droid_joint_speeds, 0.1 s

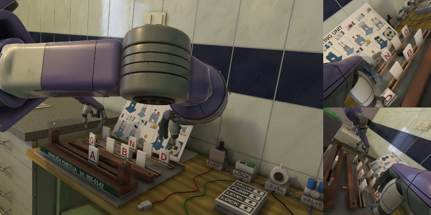R joints -27 109 39 95 157 -42 -77, 516 -283 189, 16 26 -95, 47 83 31, 35, tips 15 22 124, 24 72 125, 6 72 125, -10 40 66. L joints 111 49 -93 106 60 -54 42, 559 126 121, 0 0 -100, -91 42 0, 36, tips 15 -21 124, 24 -72 126, 6 -73 125, -10 -40 66. Torso joints 415. Base. Camera -95 -699 446, 79 58 -21, 61 -79 11

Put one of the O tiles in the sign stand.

[0.01, 0.00, -0.01, 0.02, -0.01, 0.01, 0.01, 0.63, 0.000, 0.000, 0.000, 0.000, 0.000, 0.000, 0.000, 0.000, 0.000, 0.000, 0.000, 0.000, -0.17, -0.06, 0.04, 0.01, -0.40, -0.27, 0.72, 0.62, 0.000, 0.000, 0.000, 0.000, 0.000, 0.000, 0.000, 0.000, 0.000, 0.000, 0.000, 0.000, 0.000, 0.000, 0.000, 0.00]
